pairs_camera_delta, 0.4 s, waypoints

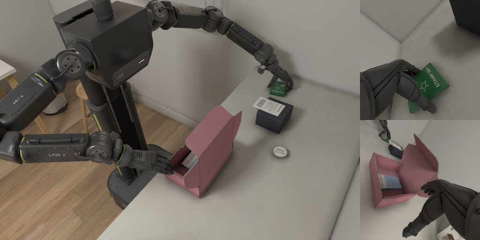R -78 160 846, 30 67 68, 95 -24 -19, 81, tips 13 -15 101, 18 93 102, 3 94 103, -11 94 100, -24 93 83. L 488 -157 1298, 11 68 73, -90 -23 36, 81, tips 13 10 104, 17 -82 106, 3 -88 105, -11 -87 102, -23 -84 88. Base. Camera 1665, -9 -70 -71

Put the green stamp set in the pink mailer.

R: position x=+0 y=+0 z=+0 thumb thumb_x=+0 thumb_y=+0 thumb_z=+0 index index_x=+0 index_y=+0 index_z=+0 middle middle_x=+0 middle_y=+0 middle_z=+0 ring ring_x=+0 ring_y=+0 ring_z=+0 little little_x=+1 little_y=+0 little_z=+0 | L: position x=+0 y=+0 z=+0 grip=-7 thumb thumb_x=+0 thumb_y=-8 thumb_z=+1 index index_x=+1 index_y=-5 index_z=-2 middle middle_x=+0 middle_y=+8 middle_z=+0 ring ring_x=+0 ring_y=+8 ring_z=+0 little little_x=+0 little_y=+6 little_z=+2 | base forward=+0 left=+0 turn_left=+0.0
